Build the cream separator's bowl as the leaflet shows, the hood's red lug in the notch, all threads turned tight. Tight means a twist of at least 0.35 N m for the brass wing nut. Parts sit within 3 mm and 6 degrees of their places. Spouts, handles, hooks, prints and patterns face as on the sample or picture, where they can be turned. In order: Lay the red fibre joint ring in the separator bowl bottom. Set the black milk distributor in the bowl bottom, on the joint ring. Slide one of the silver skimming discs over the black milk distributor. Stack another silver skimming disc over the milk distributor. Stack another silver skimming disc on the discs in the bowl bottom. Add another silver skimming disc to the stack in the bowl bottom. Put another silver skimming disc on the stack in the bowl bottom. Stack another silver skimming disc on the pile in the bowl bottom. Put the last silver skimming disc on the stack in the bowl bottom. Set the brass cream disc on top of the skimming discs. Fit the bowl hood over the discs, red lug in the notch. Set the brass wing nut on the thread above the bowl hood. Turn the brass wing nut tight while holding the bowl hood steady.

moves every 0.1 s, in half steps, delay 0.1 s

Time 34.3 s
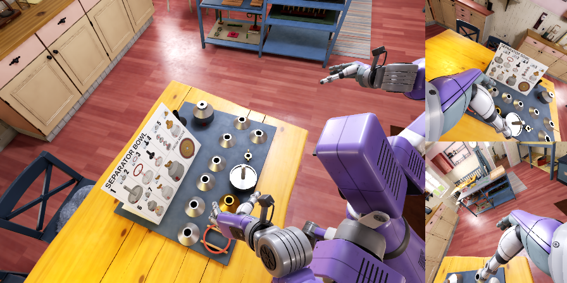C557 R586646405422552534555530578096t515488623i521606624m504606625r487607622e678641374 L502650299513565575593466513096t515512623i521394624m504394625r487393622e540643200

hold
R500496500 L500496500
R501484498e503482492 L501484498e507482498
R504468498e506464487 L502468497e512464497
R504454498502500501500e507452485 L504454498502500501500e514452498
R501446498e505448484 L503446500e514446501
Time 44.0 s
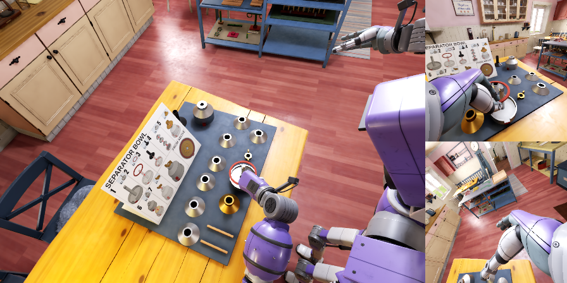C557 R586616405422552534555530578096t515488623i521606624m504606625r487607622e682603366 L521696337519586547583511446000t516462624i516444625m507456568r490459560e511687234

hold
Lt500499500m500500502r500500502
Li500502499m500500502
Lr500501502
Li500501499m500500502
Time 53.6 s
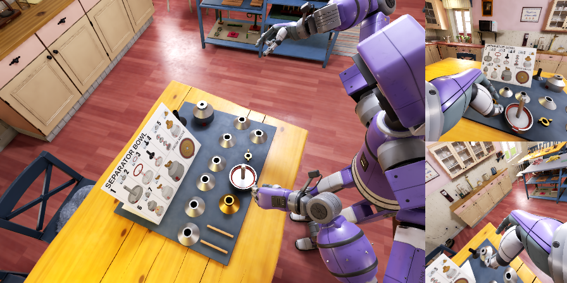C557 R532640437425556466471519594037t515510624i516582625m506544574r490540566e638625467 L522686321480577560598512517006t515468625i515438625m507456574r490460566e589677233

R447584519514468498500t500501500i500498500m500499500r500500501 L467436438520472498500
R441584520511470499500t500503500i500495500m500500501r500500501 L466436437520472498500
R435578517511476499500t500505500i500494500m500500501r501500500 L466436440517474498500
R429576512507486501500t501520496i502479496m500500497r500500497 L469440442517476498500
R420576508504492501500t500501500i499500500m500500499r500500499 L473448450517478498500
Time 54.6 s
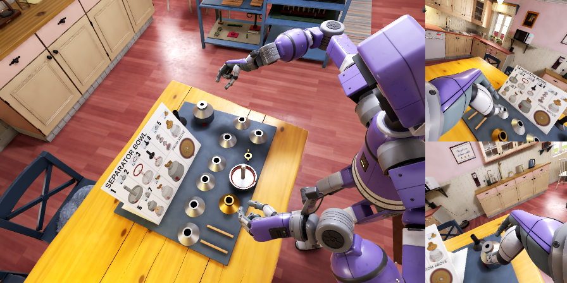C557 R493682440440563450439505579028t515517624i515576625m506543574r490540566e608656474 L509660298459561567586500552006t515468625i515438625m507456574r490460566e595666227

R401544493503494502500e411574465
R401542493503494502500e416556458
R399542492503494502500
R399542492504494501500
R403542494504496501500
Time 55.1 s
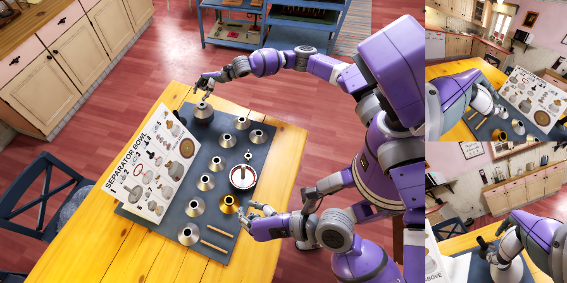C557 R466694437444564447433502574028t515517624i515576625m506543574r490540566e584675464 L509660297459562567585500552006t515468625i515438625m507456574r490460566e596664227

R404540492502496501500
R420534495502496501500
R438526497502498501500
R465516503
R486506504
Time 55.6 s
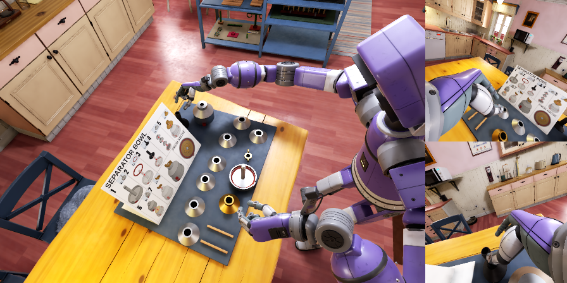C557 R445703434446565446429500571028t515517624i515576625m506543574r490540566e564679447 L509660297459562567586500552006t515468625i515438625m507456574r490460566e596664227

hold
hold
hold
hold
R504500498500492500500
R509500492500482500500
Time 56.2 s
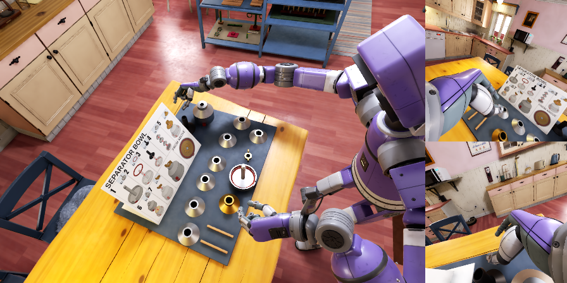C557 R444703434446564446429500571028t515517624i515576625m506543574r490540566e563679445 L509660297459561567586500552006t515468625i515438625m507456574r490460566e596664227

R517500485500474500500
R522502482500466500500
R523502480500464500500
R522500482499466502500
R518500484499472502500
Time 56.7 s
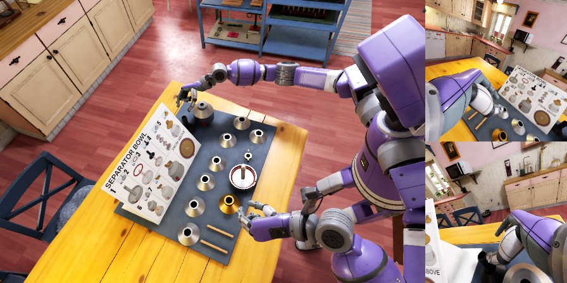C557 R450703429463564433413500549028t515517624i515576625m506543574r490540566e564679447 L509660298459561567586500552006t515468625i515438625m507456574r490460566e596664227

R512500489500480500500
R505498494
hold
hold
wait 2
R497512490t500506500i500495500e497498500
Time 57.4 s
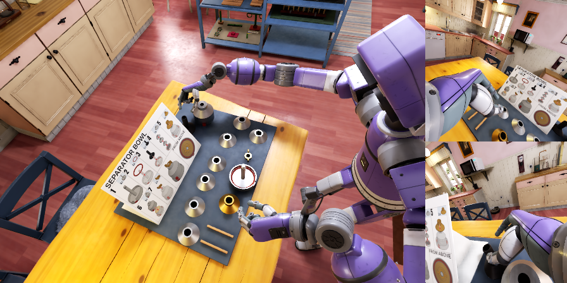C557 R452703427471564429407500538028t515517624i515576625m506543574r490540566e563679446 L509660297459561567586500552006t515468625i515438625m507456574r490460566e596664227

R494524482
R490532477500498500500t500506500i500495500
R490534474t500504500i500495500
R491530475t500504500i500495500
R494522482i500495500
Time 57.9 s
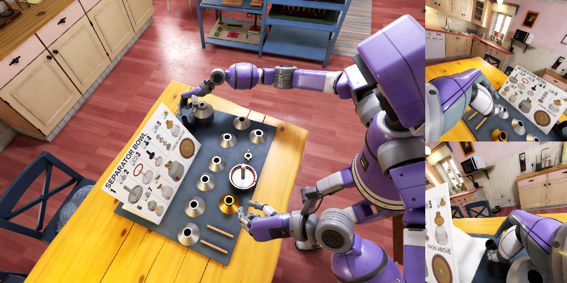C557 R450709422471564429407500537019t515523624i515571625m506543574r490540566e562681443 L509660297459562567586500552006t515468625i515438625m507456574r490460566e596664227

R496512492t500504500i500495500
Rt500504500i500495500
Rt500504500i500494500
Rt499500500i500498500
Rt500508498i501492497m500500499r500500499
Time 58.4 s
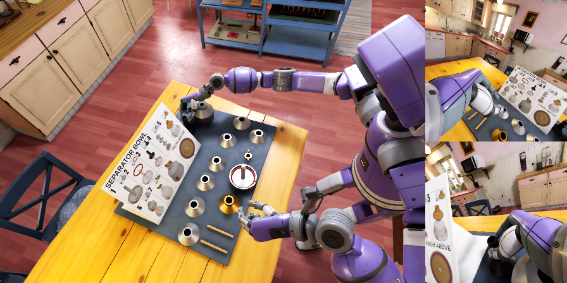C557 R450712420471564429407500537012t515528625i515565626m506543574r490540566e561682441 L509660298459561567586500552006t515468625i515438625m507456574r490460566e596664227

Rt501516495i502484494m500500497r500500497
Rt502522493i503479492
Ri503481493m500500497r500500497
R500496500i503480493m500500497r500500497
R498482499m500500497
